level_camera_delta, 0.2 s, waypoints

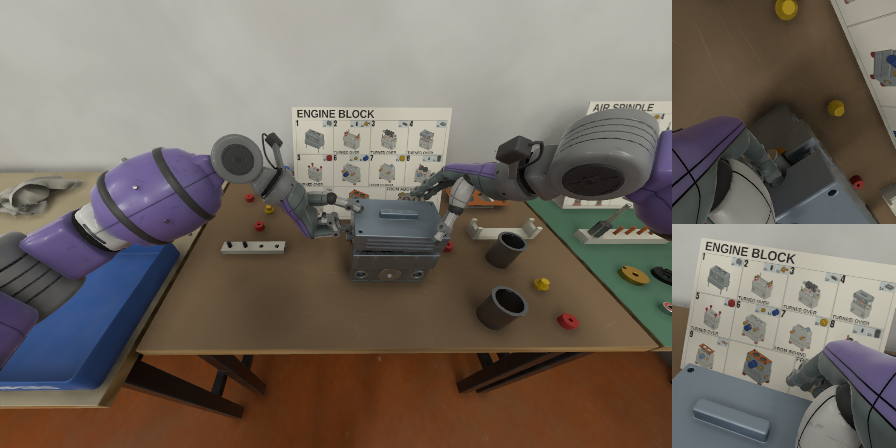R 167 282 313, -46 89 -2, 1 2 100, 96, tips 15 -20 119, 21 109 123, 4 113 121, -12 111 119. L 35 295 314, 99 12 -1, 12 -99 2, 18, tips 14 -27 124, 14 -76 127, 6 -45 62, -10 -43 55. Base. Head 0 45. Camera 1264, 0 71 71, 100 0 0

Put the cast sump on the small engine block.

R500500500500500500500t500498498i500507496m500502499r500505498 L499499499500500500502t500504500i501503499m500500500r500501500 E500500
